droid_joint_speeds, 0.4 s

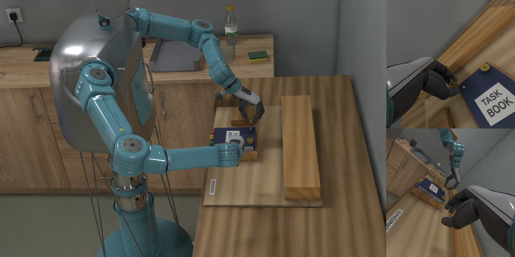R joints 64 60 -77 85 135 -52 -81, 475 -233 1001, 7 34 -94, 19 92 34, 21, tips 15 29 125, 24 64 126, 6 65 125. L joints 70 23 -87 97 31 -77 79, 510 52 960, 0 0 -100, -100 3 0, 14, tips 15 -32 124, 24 -60 126, 6 -63 125. Torso joints 401. Base. Camera 599 -1634 2138, -15 80 -58, 99 11 -10

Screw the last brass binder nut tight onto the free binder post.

[0.00, 0.00, 0.00, 0.00, 0.00, 0.00, 0.00, 0.78, 0.000, 0.000, 0.000, 0.000, 0.000, 0.000, 0.000, 0.000, 0.000, -0.02, -0.13, -0.05, -0.09, -0.06, -0.10, 0.22, 1.00, 0.000, 0.000, 0.000, 0.000, 0.000, 0.000, 0.000, 0.000, 0.000, -0.001, 0.000, 0.000, 0.000]
